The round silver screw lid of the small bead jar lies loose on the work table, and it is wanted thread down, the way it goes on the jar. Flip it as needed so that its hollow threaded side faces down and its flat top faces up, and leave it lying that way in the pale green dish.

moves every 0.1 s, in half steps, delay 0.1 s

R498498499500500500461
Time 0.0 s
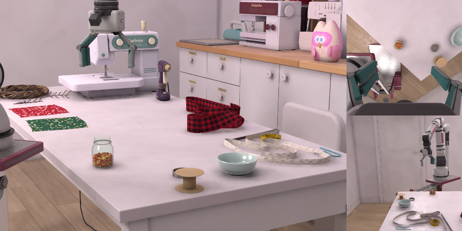C512 R459546626500600500595501470120e378451618

R513508493496500503500
R536522488489502503500
R558540482484504505500
R573556476483502506500
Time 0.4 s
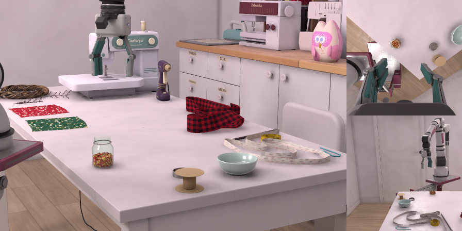C512 R464550624498600495595501468081e384452620

R576564474484502505500
R576566474484502505500
R576570474484502505500
R574572474484502505500
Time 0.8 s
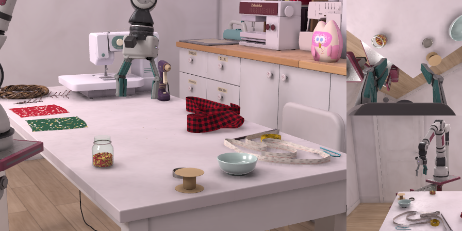C512 R481564619492598483594502467081e408458632

R572574473482504504500
R569576474483502502500
R567580478485502503500
R563582480484502505500
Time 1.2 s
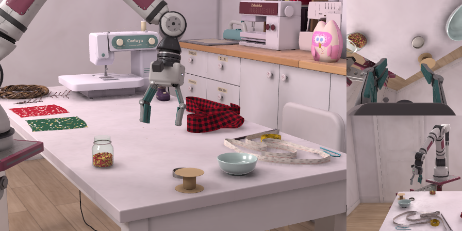C512 R496581614488595471594501465081e430471640

R555580483484502505500
R544578486482502504500
R531564490483502502500
R521554495483502502500
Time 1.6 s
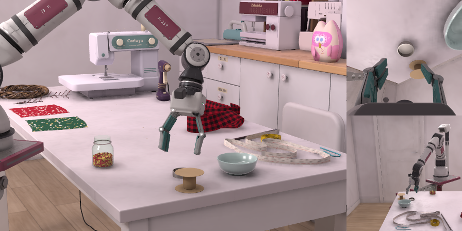C512 R507599611482590460593501462081e448489646

R511532497487502502500
R503512499
hold
hold
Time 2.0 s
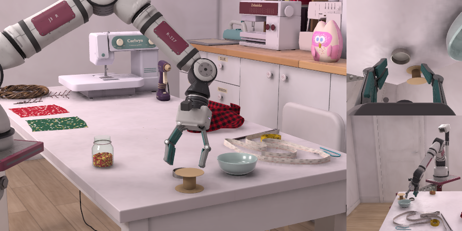C512 R510606610480586454592500461081e453499651

hold
hold
R496492498
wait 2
R498496499
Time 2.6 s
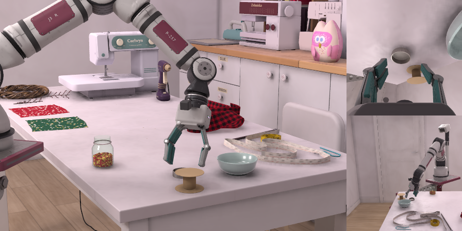C512 R510605610481587454592500461081e453499651

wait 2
R497498501500500500488
R495500502
R494504503
R494506503
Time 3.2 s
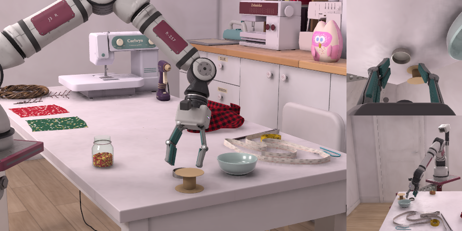C512 R510605610481586454592500461069e453499651

R493506505
R493504505
R495506504
R497508501
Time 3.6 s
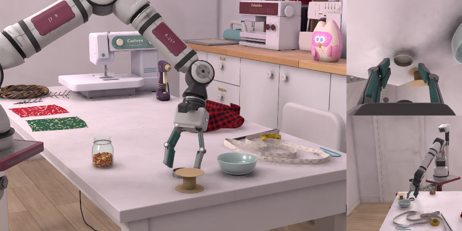C512 R508607612480586454592500461069e453499652

R498508499
R496508498
R498508499
R498508499
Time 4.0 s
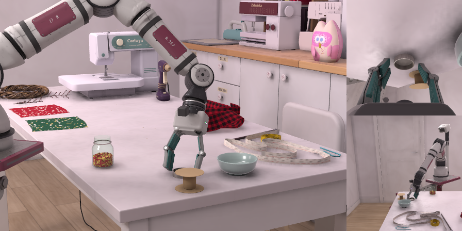C512 R508610612481586454592500461069e454501652

R498508499
R498496499
hold
hold
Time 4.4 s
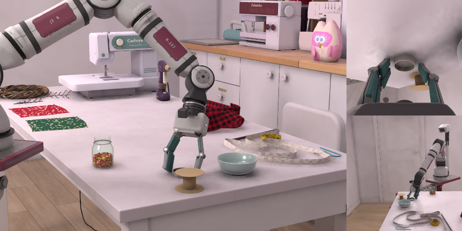C512 R508611612480586454592501461069e454501652

hold
hold
hold
R498494499501500498490
R498492499501500498460
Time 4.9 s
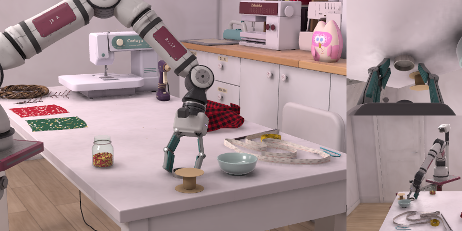C512 R508611612480586454592500461069e454501652

R498492499501500498460
R498496499500500500460
R498496499500500500490
R498494499503500499490
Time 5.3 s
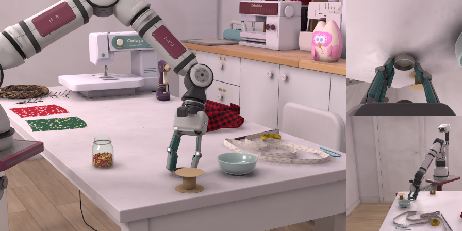C512 R508610612481587454592500461049e454500652

R495482497515500494490
R493470496528500490500
R491464495535500490500
R488468498538502489500
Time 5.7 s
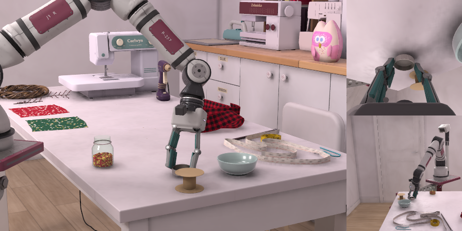C512 R508608612483590460592500461049e451494646

R485472498538502489500
R481476501538502489500
R480480503537500491500
R478484502537500491500
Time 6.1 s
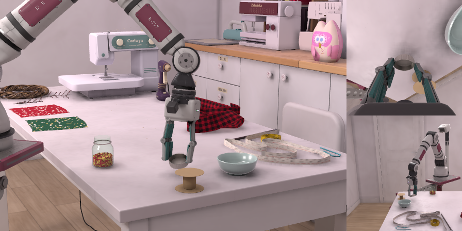C512 R505602612492599490592504461049e446482630

R477486504538502489500
R477490505538502489500
R477494505538500489500
R475498504540500490500
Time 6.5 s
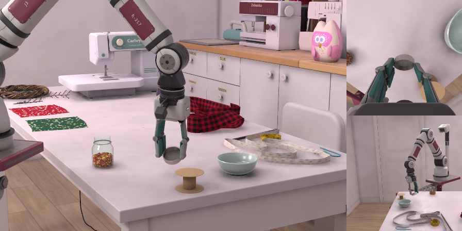C512 R500599613500599516592507462049e440476614

R475498504540500490500
R474502506537500491500
R476506507538502489500
R478508506538502489500e493526418
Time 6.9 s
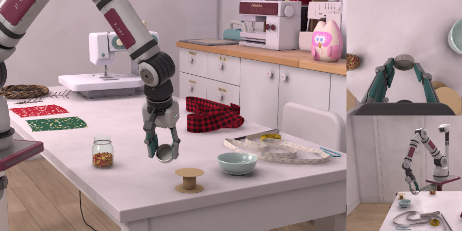C512 R495600614507590543593510464049e436477596

R479510505540500490500e497536418
R481512506540500490500e499546415
R484514505538502489500e496554411
R486516504538502489500
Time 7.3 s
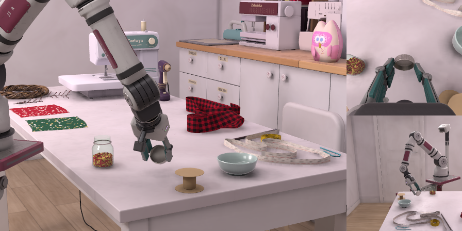C512 R491602615514574566593512466049e435484579

R490518501538500489500
R493518501535500490500
R496510500522502494500
R498502499508502498500
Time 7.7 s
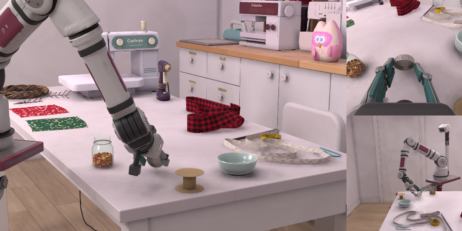C512 R490606616519552583594514470049e434498561

hold
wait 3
R497498501
hold
hold
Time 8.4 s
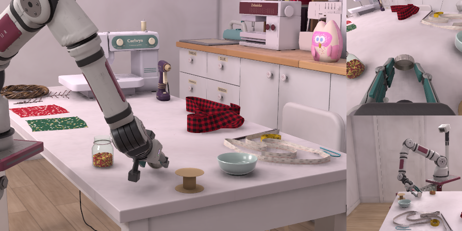C512 R490607616521549585594514469049e434500559

hold
R498500499
R498504499
R498508499
R497510501
R497508501498498499500
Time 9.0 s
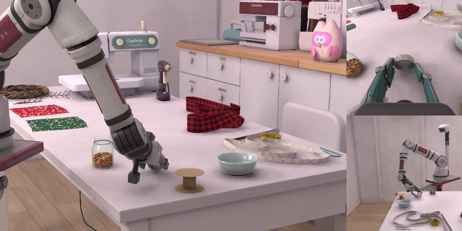C512 R490608616520549585594514469049e435502559

R500508500
R500508500
R499496497
hold
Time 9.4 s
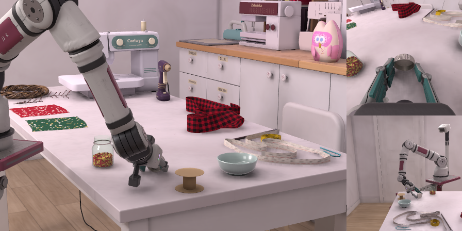C512 R489610616519549585595514470048e436503558

hold
hold
hold
hold
R498496499500500500530
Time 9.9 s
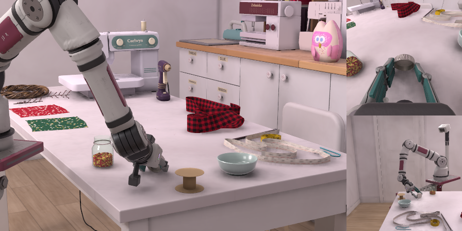C512 R489610616520550585594513470048e435502559

hold
hold
hold
R500496500495500502500
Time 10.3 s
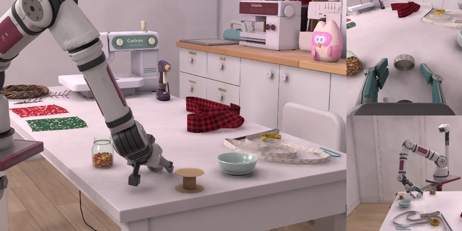C512 R489610616520550584594514470078e435502559

R500490500480498507500
R501486503466496511500
R501484503462494511500
R501486503464494512500
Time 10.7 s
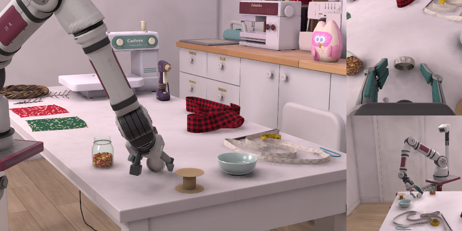C512 R490609616515564575594514470078e436495567

R502486505463494514500
R502488505461494513500
R502488505462494511500
R502488505462494511500
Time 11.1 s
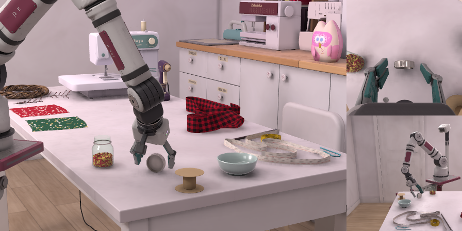C512 R490606617505583555594514470078e439483585

R503490506461494513500
R503490506461494513500
R502492508461494513500
R501494507462494511500
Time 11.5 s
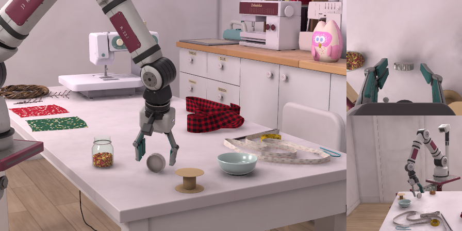C512 R491605619495595530594514470078e440478606

R502494508462494511500
R502494508461494513500
R501498507461496513500
R501500507461494513500
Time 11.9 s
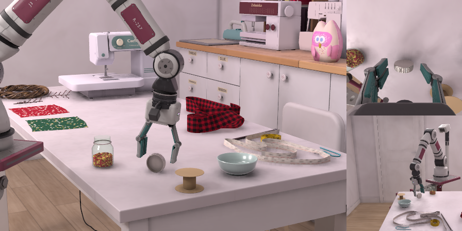C512 R492604620487599506594514470078e442478625

R502500505461494513500
R501500507461494513500
R501502507461494513500
R499504506461494513500
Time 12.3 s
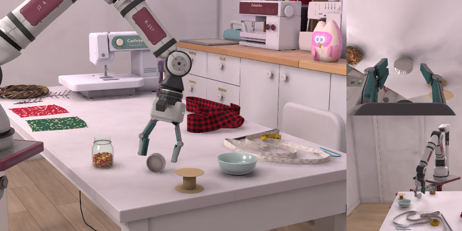C512 R492605622478594474594514470078e444484642

R499504506461494513500
R499504506462494511500
R499506506462494511500
R498508504461494513500
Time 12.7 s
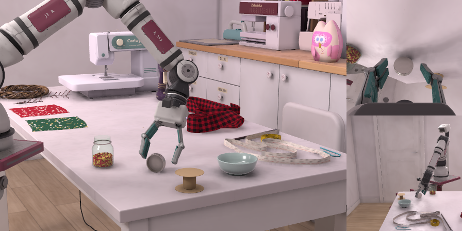C512 R492606624472581448594514470078e446494658

R500508504461494513500
R498506504462496511500
R498508504462496511500
R497506501467496509500
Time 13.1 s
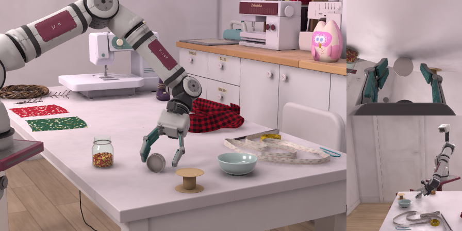C512 R493608625468562429594514469078e449509671

R498502499483496506500
hold
hold
R495498497501500498483
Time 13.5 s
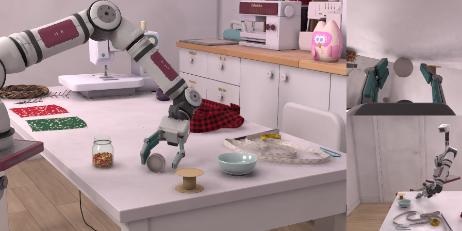C512 R493609625467549420594514470078e449519676

R490500497500500500460
R492500498500500500460
R496498498502500501460
R499496497502500501490
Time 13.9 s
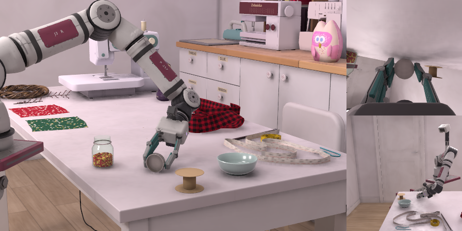C512 R491610625467549420594514470049e449518676

R501492498503500499490
R505474498516500493490
R511456497529502489500
R521448495537502486500
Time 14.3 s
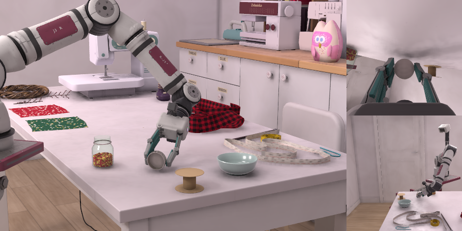C512 R493607624469557424595513471049e448514675

R532454495537500486500
R542458494537500486500
R551464494536502488500
R559468492536502488500
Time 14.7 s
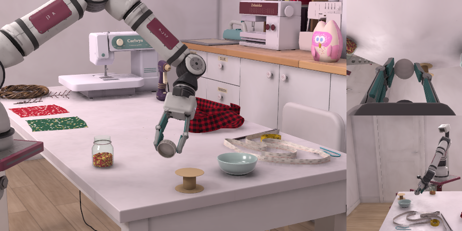C512 R500598624475578443596512474049e447497662

R565472490537500486500
R569478490537500486500
R572482489538502485500
R572488489538502485500
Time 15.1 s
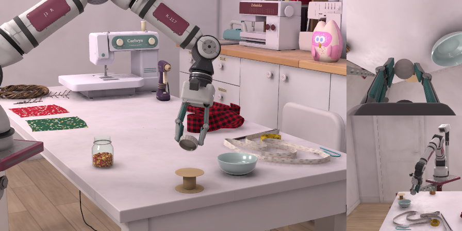C512 R515593622482592466597510476049e450492647

R572490489537500486500
R570496489537500486500
R565500490537500486500
R559504489538502485500
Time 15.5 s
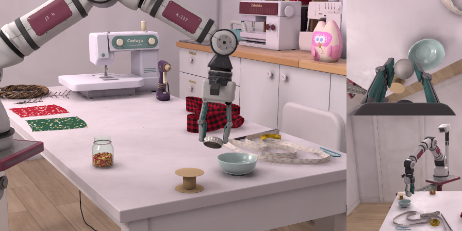C512 R531592620492599493597507477049e455494632

R551508490538502485500
R547512489540502485500
R536516493537500486500
R523520492537500486500e507524438
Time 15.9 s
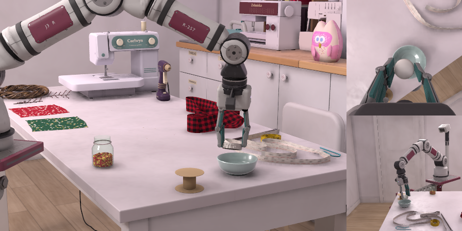C512 R543594618502598521597503478049e460500616

R512520495535500487500
R505512496523502492500
hold
hold
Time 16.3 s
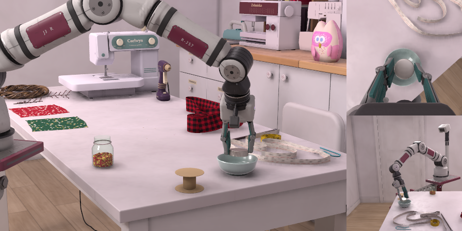C512 R545597617509591540597500477049e461505605

hold
hold
R498502499
R497508501
R497510501
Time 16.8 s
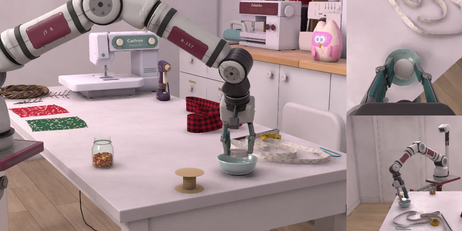C512 R545598617509591540597500477049e461505604

R497508501501498498500
R500506500
R500506500
R499508502
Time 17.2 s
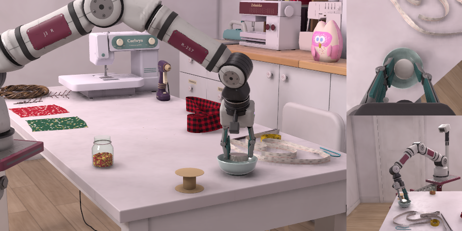C512 R546601617509591540598500478049e461506604

R497508501
R497508501
R497506501
R497508501
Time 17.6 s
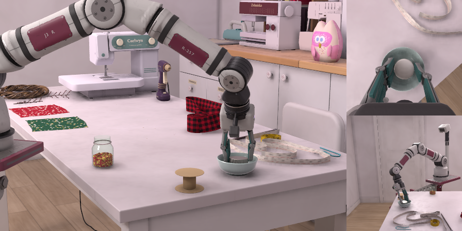C512 R546603618509591540598500478049e462508604

R498508499
R498508499
R498506499
R498506499
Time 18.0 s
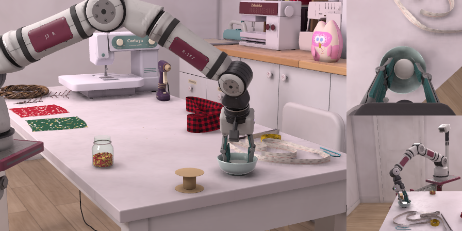C512 R546605618509591540598500478049e463509604

R498508499
R498508499
R498508499
R498496499
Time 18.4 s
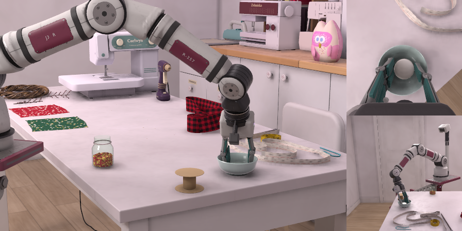C512 R546607617509591540598500478049e463510603

hold
hold
hold
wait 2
R497496501500500500510
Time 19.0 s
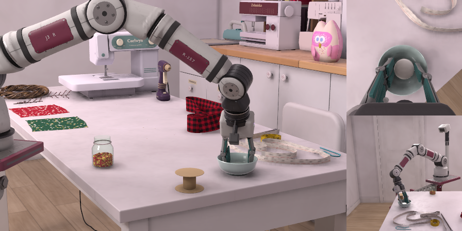C512 R546607618509591540598500478049e463510603

R497496501500500500509
hold
R498496499
R498490499
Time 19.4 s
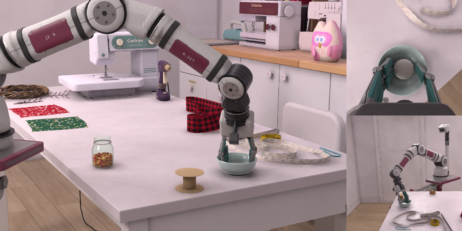C512 R545607618509591540598500478057e463510604

R498480499
R499462497
R499440497
R498418492500500500520
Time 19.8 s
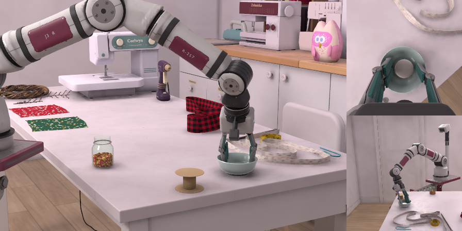C512 R546604618509591540598500478058e462508604

R496400486
R494396481500500500540
R493408480500500500540
R493432480500500500528
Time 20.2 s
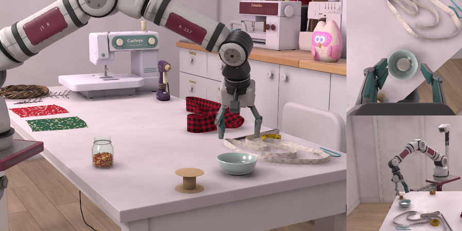C512 R545585615509591540598500478092e458499604

R495466488
hold
R498498499
hold
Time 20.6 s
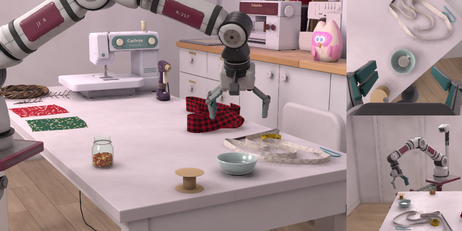C512 R544576613509591540598500478120e456496603

hold
hold
R498494499
hold
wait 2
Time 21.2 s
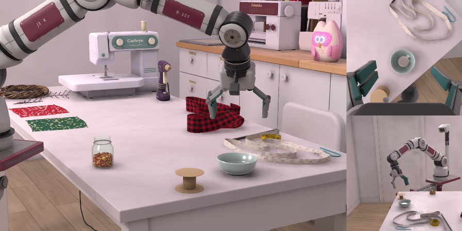C512 R545576613509591540598500478120e456496603

hold
hold
hold
hold
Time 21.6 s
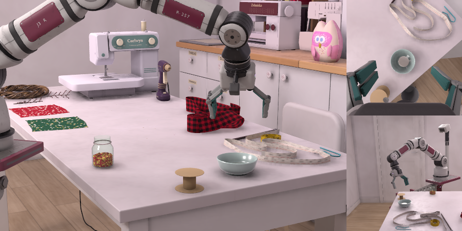C512 R545576613509591540598500478120e456496603

hold
hold
hold
hold
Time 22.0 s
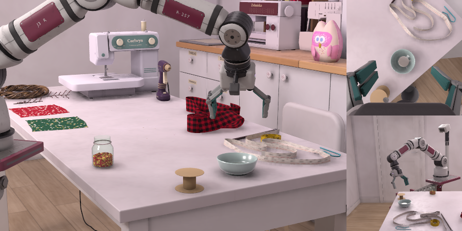C512 R545576613509591540598500478120e456496603

done
